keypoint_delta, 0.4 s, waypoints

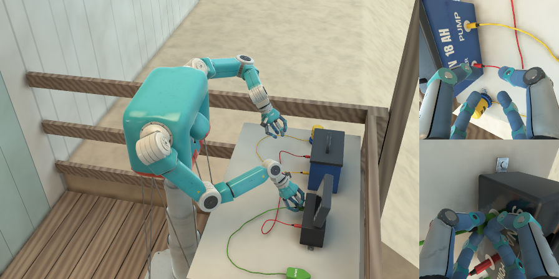R 316 1334 1308, 55 81 -21, 39 -47 -79, 3, tips 0 -16 120, 7 0 115, 0 1 113, -18 0 122. L 265 1190 1630, 46 87 -18, -83 35 -43, 35, tips 0 24 123, 24 0 123, 0 -24 123, -24 0 123. Base. Camera 1395, -3 60 80, 100 4 0

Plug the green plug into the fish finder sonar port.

R499501499503496496500501503t500504498i495500498m500497498r507500497 L501500500504499501496502497t500501500i500500500m500500500r500500500 B500500500
